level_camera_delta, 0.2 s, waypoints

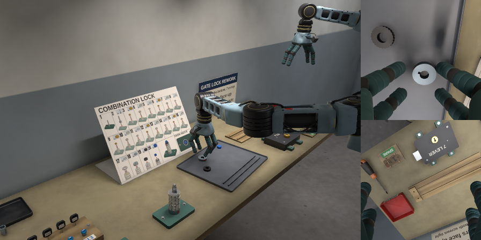R 552 281 1378, 0 100 0, -95 0 -30, 112, tips 19 -66 131, 19 66 131, -19 66 131, -19 -66 131. L 106 605 1104, 1 100 0, -80 1 60, 34, tips 19 25 131, 19 -25 131, -19 -25 131, -19 26 131. Base. Camera 660, 1 39 92, 100 -2 0

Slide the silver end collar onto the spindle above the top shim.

R500500500 L506508516500506501501t500500500i500500500m500500500r500501500 B500500500
